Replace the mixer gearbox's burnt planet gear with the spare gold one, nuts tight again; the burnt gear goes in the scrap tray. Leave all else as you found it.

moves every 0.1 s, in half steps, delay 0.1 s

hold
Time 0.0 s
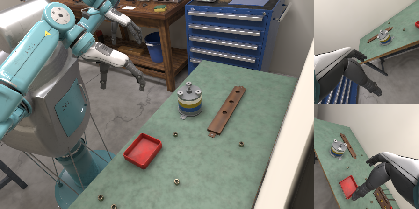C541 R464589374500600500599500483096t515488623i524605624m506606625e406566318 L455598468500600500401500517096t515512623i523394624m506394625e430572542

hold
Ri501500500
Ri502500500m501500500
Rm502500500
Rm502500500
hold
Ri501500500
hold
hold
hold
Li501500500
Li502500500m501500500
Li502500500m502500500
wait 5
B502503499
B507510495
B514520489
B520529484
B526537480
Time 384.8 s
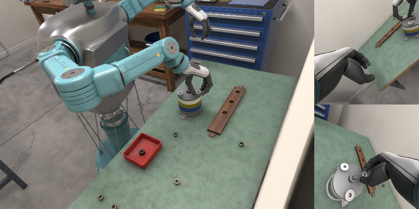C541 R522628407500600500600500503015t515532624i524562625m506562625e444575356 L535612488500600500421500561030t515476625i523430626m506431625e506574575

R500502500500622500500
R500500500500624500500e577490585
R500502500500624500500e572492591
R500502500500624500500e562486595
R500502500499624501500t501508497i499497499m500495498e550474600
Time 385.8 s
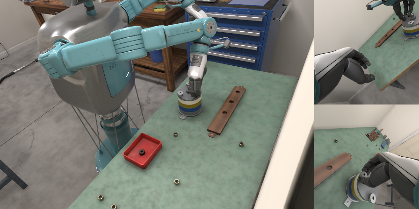C541 R522628407499600500444500417014t510532624i524561625m507560625e473570398 L535612488500600500420500561030t515476625i523430626m506431625e506574575

R503500497t510511497i499494498
Rt510511497i499493498
R504500496501500499500i498493498
Rt507508498i499495499m499497499
Rt502502500i500498500m500499500
R503498497t500499500i500501500m500501500
Rt500499500m500501500
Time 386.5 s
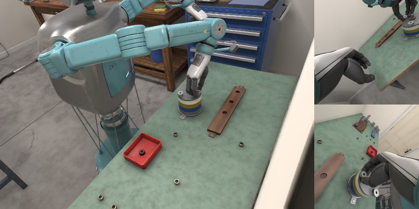C541 R522628407500600500429499430014t510533624i524562626m506560625e474571402 L535612488500600500421500561030t515476625i523430626m506431625e506574575

Rt501498500i500502500m500502500
Rt501498500i500503500m500502500
Rt502495500i500505500m500506500
Rt503496500m500506500
R500494500t503497500m500504500 Lt500504500i500497500m500496500
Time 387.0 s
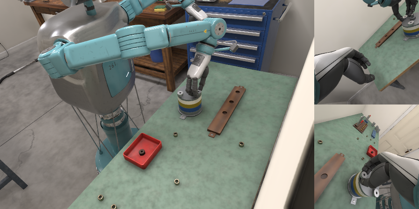C541 R522628407500600500429500430024t511528624i524567626m506566625e474571402 L535612488500600500421500561030t515476625i523430626m506431625e506574575

R500476500t503493501i500506500m500507500e498478509 Lt500509500i500491500m500491500
R499456499500498500500t502488501i500511500m500512500e492458512 Lt500514500i500486500m500486500
R496440496500492500500t501484500i500515500m500516500e488446508 Lt500517500i500484500m500484500
R487432491500480500500t501482500i499517500m500517500 Lt500518500i500483500m500483500
R469428481500460500500t500482500i499517500m500517500 Lt500518500i500483500m500483500
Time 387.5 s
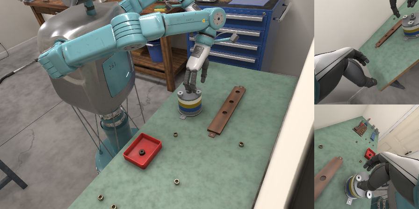C541 R522618406500600500432500427054t515513625i524582626m507582625e472564404 L535612488500600500421500561063t515492625i523414626m506414625e506574575

R451434470500440500500t500482500i500517500m500517500 Lt501517498i500485499m500483500
R441448464500428500500t500484498i500514499m500516500 Li500490498m500488500
R438464461501420501500i500509498
R438476461500418503500
R435484461499418501500
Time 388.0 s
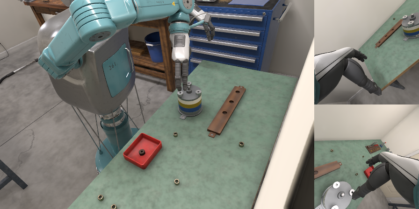C541 R509604397500600500485500401096t515489623i524604625m507606625e456545384 L535612488500600500421500561096t515512623i524395624m506394626e506574575

R435490461500416500500
R434494460501416501500
R434498460500416503500
R434500460499416501500
R434500460500416500500
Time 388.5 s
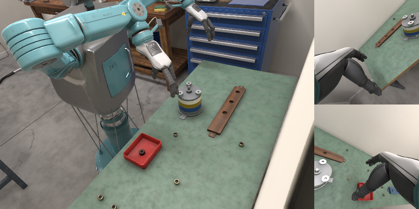C541 R492602387500600500558500419096t515488623i524603625m507606625e428546359 L535612488500600500421500561096t516512623i524394624m506394626e506574575

R437502460500420500500e363578440
R444502464499428501500
R454500470499440501500
R468500479500458503500
R479500487500474503500
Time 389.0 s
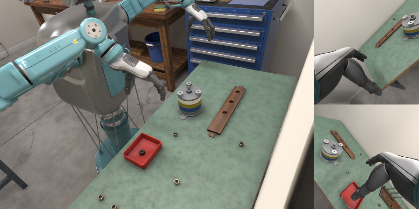C541 R477602378501600500595499470096t515488623i524603625m507606625e396565344 L535612488500600500421500561096t516512623i524394624m506394626e506574575

R490500494500488500500
R497500497500496500500
hold
hold
hold
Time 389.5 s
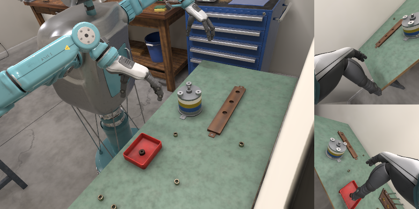C541 R475602377500600500598500478096t515488623i524603625m507606625e391569343 L535612488500600500421500561096t516512623i524394624m506394626e506574575

hold
hold
hold
hold
hold
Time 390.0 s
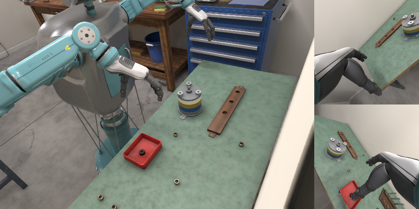C541 R475602377500600500598500478096t515488623i524604625m507606625e391569343 L535612488500600500421500561096t516512623i524394624m506394626e506574575

hold
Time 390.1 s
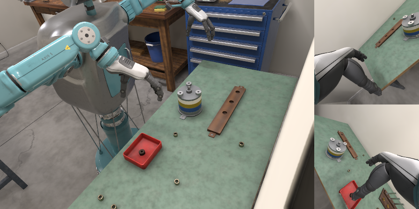C541 R475602377500600500598500478096t515488623i524604625m507606625e391569343 L535612488500600500421500561096t516512623i524394624m506394626e506574575

hold
hold
hold
hold
hold
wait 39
done
